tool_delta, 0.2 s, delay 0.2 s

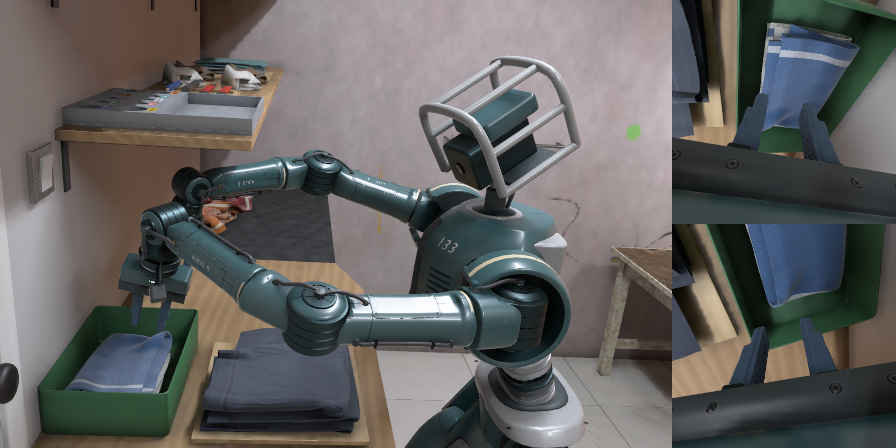R -302 533 1195, -21 98 -1, -98 -21 -5, 33. L -296 529 1016, -21 95 23, -98 -21 -4, 33. Base. Camera 1516, 2 31 95, 100 -6 0

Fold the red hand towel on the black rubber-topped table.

R500500500 L500500500 B500489500
